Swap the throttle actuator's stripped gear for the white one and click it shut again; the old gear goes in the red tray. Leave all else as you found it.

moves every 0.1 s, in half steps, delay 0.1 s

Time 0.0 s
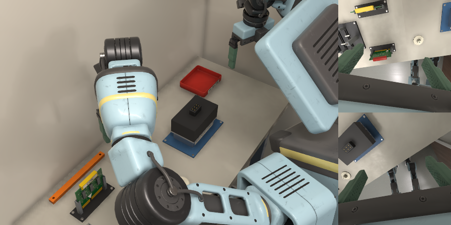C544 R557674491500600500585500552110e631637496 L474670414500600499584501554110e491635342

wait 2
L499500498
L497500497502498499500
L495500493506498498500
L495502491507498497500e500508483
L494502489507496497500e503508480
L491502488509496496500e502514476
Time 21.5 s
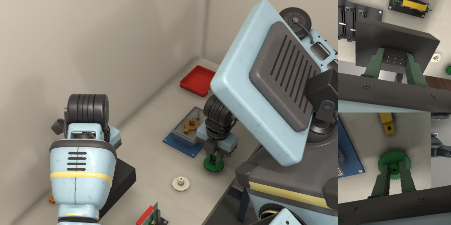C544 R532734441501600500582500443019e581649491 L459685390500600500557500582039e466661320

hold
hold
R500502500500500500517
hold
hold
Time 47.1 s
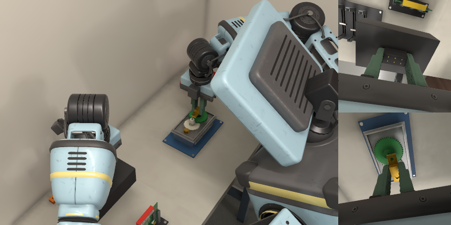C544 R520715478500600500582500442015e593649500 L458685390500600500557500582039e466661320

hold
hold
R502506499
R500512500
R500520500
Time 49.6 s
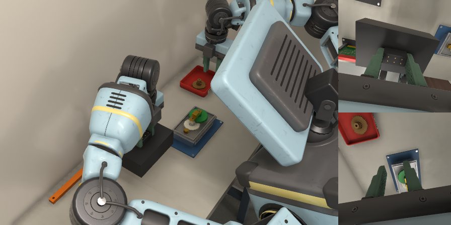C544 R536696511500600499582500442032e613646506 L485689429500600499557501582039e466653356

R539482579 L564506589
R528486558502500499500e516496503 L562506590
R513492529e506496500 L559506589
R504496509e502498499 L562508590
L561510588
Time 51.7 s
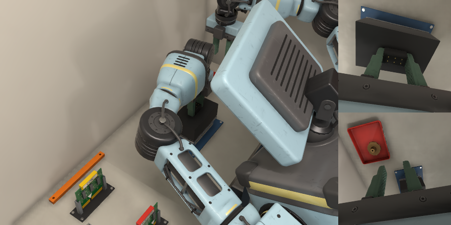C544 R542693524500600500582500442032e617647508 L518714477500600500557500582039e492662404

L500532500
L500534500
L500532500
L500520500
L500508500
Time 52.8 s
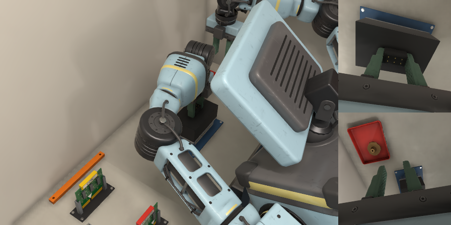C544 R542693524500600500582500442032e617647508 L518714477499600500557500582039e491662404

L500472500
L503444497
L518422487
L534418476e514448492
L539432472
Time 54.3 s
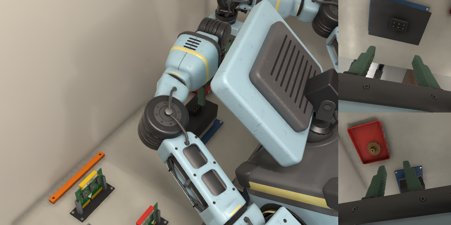C544 R542693524500600500582500442032e617647508 L527693471500600500557500582070e494650402

hold
hold
hold
hold
hold
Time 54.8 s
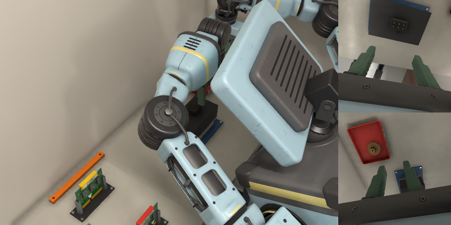C544 R542693524500600500582500442032e617647508 L527693471500600500557500582070e494650402

done
